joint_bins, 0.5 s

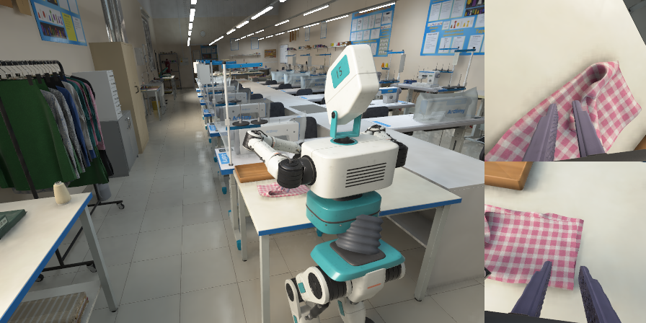R joints 90 34 -97 138 -128 97 110, 407 -115 86, 56 -5 -83, -9 -100 0, 43. L joints 99 10 -109 101 -96 88 -127, 439 66 37, 21 29 -93, 56 75 36, 23. Torso joints 274. Base. Camera -758 658 743, 89 -26 -37, -30 -95 -5

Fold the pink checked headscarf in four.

128 128 128 128 127 128 128 85 131 143 142 122 152 125 148 55 129 128 128 128
